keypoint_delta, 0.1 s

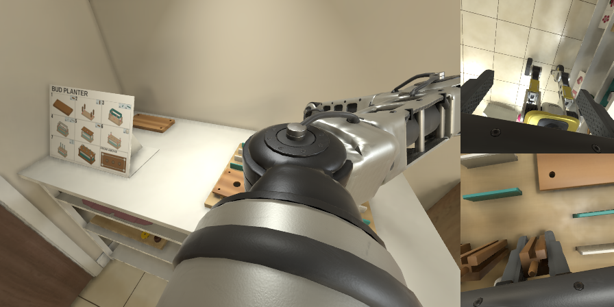R 251 445 456, -9 95 -31, -96 0 27, 22. L -363 96 -147, 0 100 0, 31 0 95, 110. Base. Head -72 38. Camera 1350, 0 62 79, 100 0 0

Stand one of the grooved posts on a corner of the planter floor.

R502499499474500506517500497 L501500500 B500500500 E501500
